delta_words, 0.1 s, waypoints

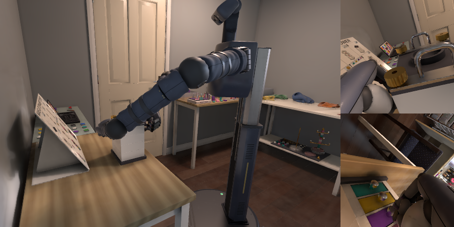R -123 323 873, -63 32 -71, 73 56 -39, 0, tips 21 44 80, 18 46 124, 6 43 74, -10 40 66, -22 38 60. L -245 324 778, -7 81 58, 66 47 -59, 0, tips 15 -41 124, 23 -50 125, 7 -50 125, -10 -41 61, -21 -40 55. Base. Camera 437, 1 26 97, 100 -3 0

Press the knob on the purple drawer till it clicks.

R right 6 up 2 away 6 cw 1t500500500i500497499m500500500r500500500l500500501 L left 4 up 11 near 1 cw 1t500496499i500502499m500502499r500500500l500500500
